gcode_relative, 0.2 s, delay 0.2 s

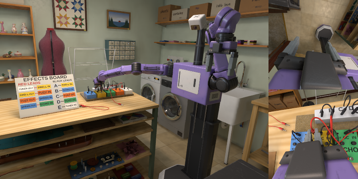R 539 -794 973, 7 -76 -64, -100 -10 0, 12. L 383 394 1303, 0 0 -100, 0 -100 0, 94. Base. Camera 1085 863 1413, -50 -83 -26, -86 50 3

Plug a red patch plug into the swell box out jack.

T1 G91 G1 X0.3 Y0.0 Z-2.4 A0.0 B0.0 C0.0 S0.2
